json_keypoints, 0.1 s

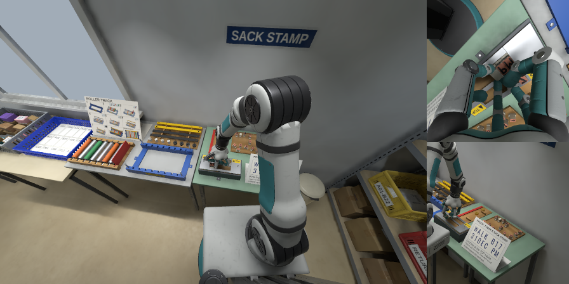R 455 147 95, -10 12 -99, 96 -26 -13, 16, tips 0 -24 146, 26 -9 109, 7 10 146, -7 10 147, -26 -8 108. Base. Camera 18 185 851, 62 -2 -78, -3 -100 0
{"arm": {"points": [466.9, 132.5, 213.8, 437.8, 151.7, 97.6, 472.1, 142.2, 93.0], "thumb": [0.0, -23.5, 146.4], "index": [25.9, -8.5, 108.6], "middle": [7.1, 9.7, 146.0], "ring": [-7.1, 10.0, 146.9], "little": [-25.7, -7.9, 108.5]}, "base": [0.0, 0.0, 0.000]}

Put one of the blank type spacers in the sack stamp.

{"arm": {"points": [467.1, 132.5, 212.0, 447.0, 149.6, 94.5, 467.1, 144.0, 92.1], "thumb": [0.0, -15.1, 142.7], "index": [26.0, -8.6, 108.8], "middle": [3.2, 4.2, 142.2], "ring": [-3.5, 4.2, 143.3], "little": [-25.8, -7.9, 108.4]}, "base": [-0.1, 0.1, 0.000]}
